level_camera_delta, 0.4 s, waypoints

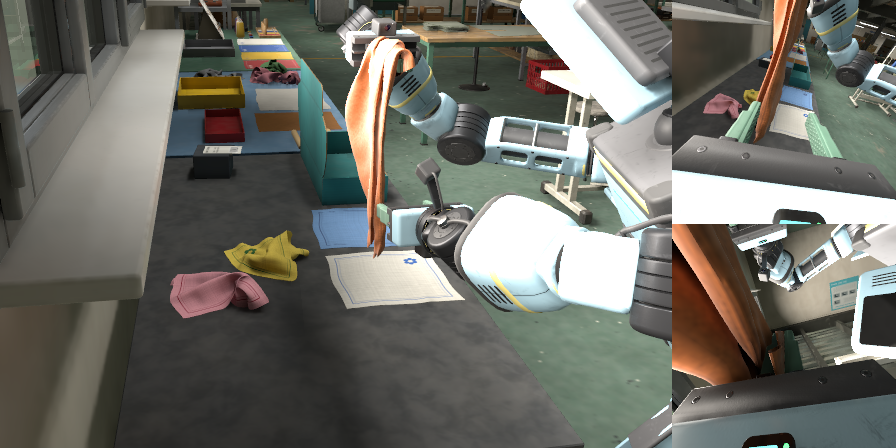R 104 187 1051, 26 9 -96, 97 -1 26, 4. L 113 393 971, -26 17 95, 97 1 26, 64. Base. Camera 710, 1 40 92, 100 -2 0

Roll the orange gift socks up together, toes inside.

R497482495500500500496 L508512467500500500506 B500500500
